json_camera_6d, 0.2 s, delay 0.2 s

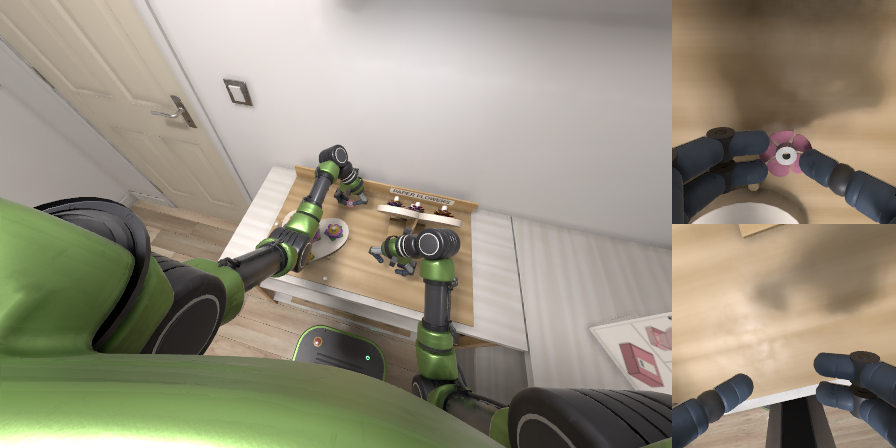R 171 133 735, 0 51 86, 90 37 -22, 42, tips 0 -30 130, 12 29 131, -12 29 131. L 58 -83 936, 0 51 86, 94 30 -18, 20, tips 0 19 129, 12 -18 130, -12 -18 131. Base. Camera 811, 0 -51 -86
{"right": {"position": [0.171, 0.133, 0.735], "rotation": [0.436, -0.772, 0.463, 0.900, 0.374, -0.224], "gripper": 0.042, "thumb": [0.000, -0.030, 0.130], "index": [0.012, 0.029, 0.131], "middle": [-0.012, 0.029, 0.131]}, "left": {"position": [0.058, -0.083, 0.936], "rotation": [0.352, -0.806, 0.476, 0.936, 0.301, -0.183], "gripper": 0.020, "thumb": [0.000, 0.019, 0.129], "index": [0.012, -0.018, 0.130], "middle": [-0.012, -0.018, 0.131]}, "base": [0.000, 0.000, 0.000]}

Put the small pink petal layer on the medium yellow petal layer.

{"right": {"position": [0.172, 0.133, 0.735], "rotation": [0.436, -0.772, 0.462, 0.900, 0.374, -0.225], "gripper": 0.041, "thumb": [0.000, -0.030, 0.130], "index": [0.012, 0.028, 0.131], "middle": [-0.012, 0.029, 0.131]}, "left": {"position": [-0.017, -0.059, 0.897], "rotation": [0.036, -0.860, 0.509, 0.999, 0.033, -0.014], "gripper": 0.016, "thumb": [0.000, 0.017, 0.128], "index": [0.012, -0.017, 0.130], "middle": [-0.012, -0.017, 0.130]}, "base": [0.000, 0.000, 0.000]}
